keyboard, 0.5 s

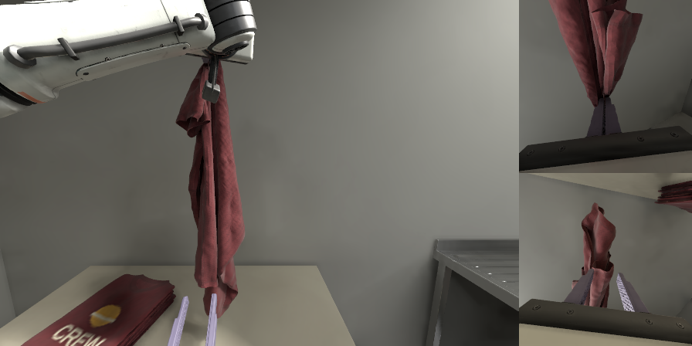R -143 365 365, -12 -28 95, -99 0 -12, 55. L -125 -222 459, -33 -26 91, -94 0 -34, 3. Base. Head -5 8. Camera 614, 0 14 99, 100 0 0

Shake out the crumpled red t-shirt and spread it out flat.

R> a4 r17 w38 z4 L> x3
